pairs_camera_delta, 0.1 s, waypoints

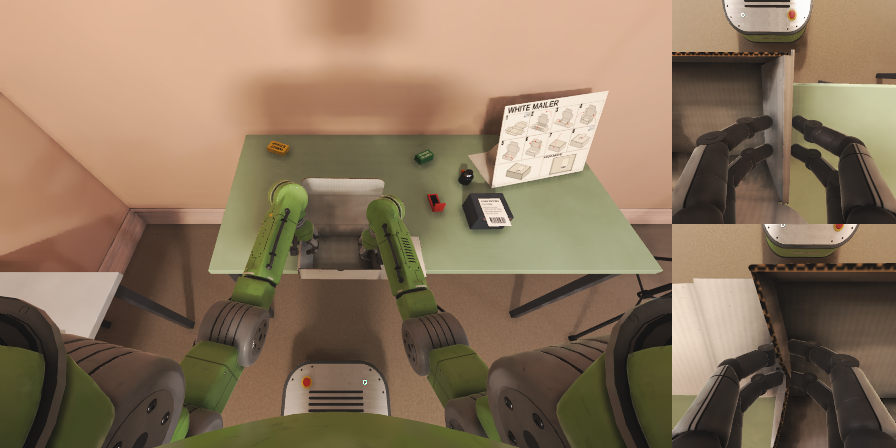R 122 95 880, -1 49 87, -100 2 -2, 0, tips 18 -3 144, 18 10 144, -18 7 138, -18 -7 138. L -107 73 842, 3 53 85, -100 1 3, 19, tips 19 15 145, 18 -20 144, -18 -20 144, -18 15 145. Base. Head 0 57. Camera 815, 0 -54 -84

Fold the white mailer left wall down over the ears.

R: position x=-1 y=+5 z=+4 rotation rx=-0.3 ry=-0.8 rz=-0.1 thumb thumb_x=+0 thumb_y=+13 thumb_z=-7 index index_x=+0 index_y=-15 index_z=-6 middle middle_x=+0 middle_y=-16 middle_z=-8 ring ring_x=+0 ring_y=+17 ring_z=-8 | L: position x=-1 y=-19 z=-29 rotation rx=-0.6 ry=+0.8 rz=-0.6 grip=+32 thumb thumb_x=+0 thumb_y=+15 thumb_z=+1 index index_x=+0 index_y=-12 index_z=+3 middle middle_x=+0 middle_y=-12 middle_z=+3 ring ring_x=+0 ring_y=+18 ring_z=+1 | base forward=+0 left=+0 turn_left=+0.0 | head pan=-0.1 tilt=-0.3
